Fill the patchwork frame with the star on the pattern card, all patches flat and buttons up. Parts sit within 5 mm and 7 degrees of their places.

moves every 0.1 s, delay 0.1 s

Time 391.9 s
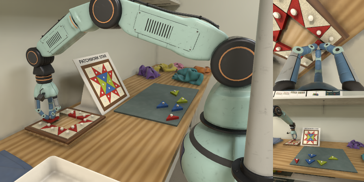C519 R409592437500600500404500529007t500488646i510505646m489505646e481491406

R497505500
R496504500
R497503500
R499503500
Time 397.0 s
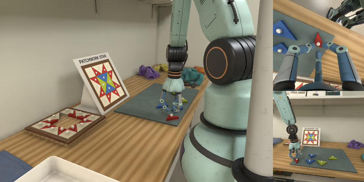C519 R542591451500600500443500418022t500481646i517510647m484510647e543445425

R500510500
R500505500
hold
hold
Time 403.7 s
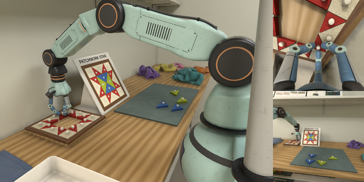C519 R416595454500600500418500558021t500481646i516509646m484509646e484494415

R500491500
R501483499
R505480496
R512481492500499499500
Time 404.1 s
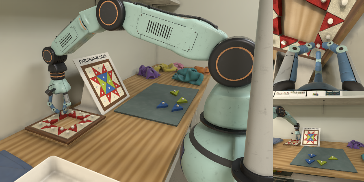C519 R416591454500600500418499558022t500481646i517510647m483510646e485491415

R524484485500497499500
R536489480500496500500
R549493480500496500500
R557497483500495499500
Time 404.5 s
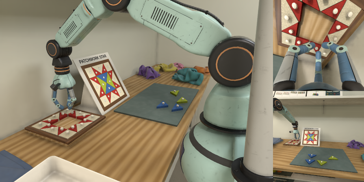C519 R426585448500600501416499555023t500481646i517510647m483510646e490476411

R561499491499495499500
R563500500499495499500
R563500510499495499500
R561500518500495499500
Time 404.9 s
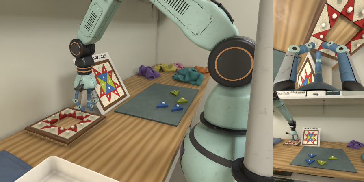C519 R451584443499600501413499548023t500481646i517510647m483510646e503459409

R558500525500494499500
R555500529500494499500
R554500533500495499500
R552500536500495499500
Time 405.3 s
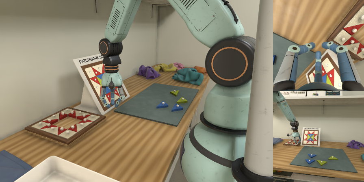C519 R477584453499600501409499541023t500481646i517510647m483510646e515452414

R552500538500495499500
R550500538500495499500
R551500538500495499500
R552500538500495499500
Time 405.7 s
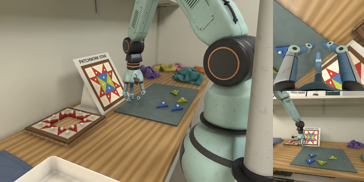C519 R500584468499600500406499534023t500481646i517510647m483510646e525451423

R552500535500495499500
R552500531501495499500
R549501525501495499500
R543504519500496499500
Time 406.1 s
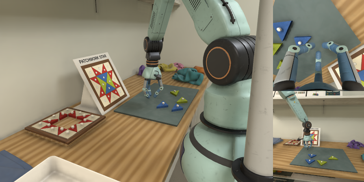C519 R524584482499600500403499526023t500481646i517510647m483510646e537452431

R531509511500498499500
R519512505501499499500
R508508501
R503503500
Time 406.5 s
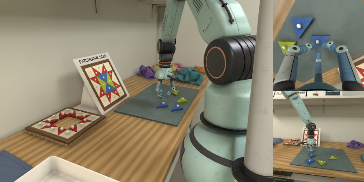C519 R538587488500600500402500522023t500481646i517510647m483510646e543454436

R500500500500500500500
hold
hold
R500508501
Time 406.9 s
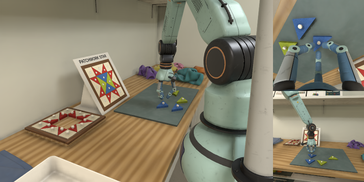C519 R539588488500600501402500522023t500481646i517510647m483510646e544455436

R500515501
R500517501
R500516501
R499511500
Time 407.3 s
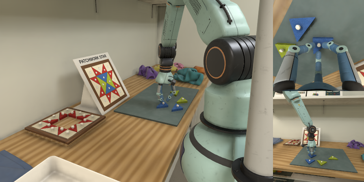C519 R539593488500600500402500522023t500481646i517510647m483510646e543458439

R500506500
R500503500
hold
hold
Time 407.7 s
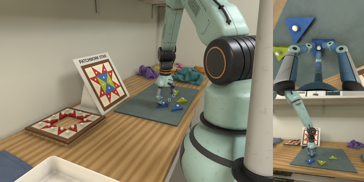C519 R539596488500600501402500522022t500481646i517510646m483509646e542460441

hold
Rt500504500i496498500m504498500
hold
Rt500504500
Rt500504500i496498500m504498500
Rt500504500i496498500m504498500
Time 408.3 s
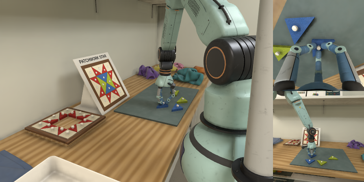C519 R539596488500600501402500522015t500485646i514508646m487508646e542460441

Rt500504500m504498500
Rt500499500i501500500m504498500
Rt500502499i497498499m503498499
Rt500505497i493496496m506496496
Ri492496496
R500496500t500505498
